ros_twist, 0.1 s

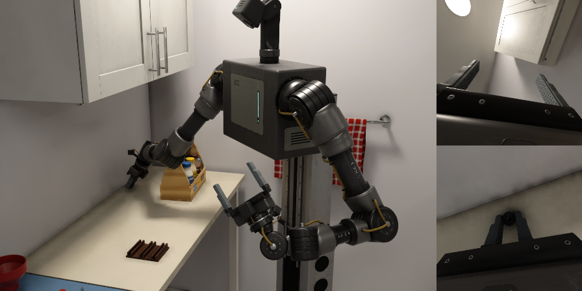R 329 -785 17, 36 -40 -84, -75 -66 -1, 24. L 302 239 378, 26 -59 77, 56 -55 -62, 110. Base. Camera 866 1331 824, -41 -87 -28, -90 43 -1

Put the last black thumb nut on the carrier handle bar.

right_twist: {linear: {x: 0.013, y: 0.015, z: 0.060}, angular: {x: 0.00, y: 0.00, z: 0.00}}
right_gripper: {position: 0.000}
left_twist: {linear: {x: 0.000, y: 0.000, z: 0.000}, angular: {x: 0.00, y: 0.00, z: 0.00}}
left_gripper: {position: 0.110}
cmd_vel: {linear: {x: 0.000, y: 0.000}, angular: {z: 0.00}}
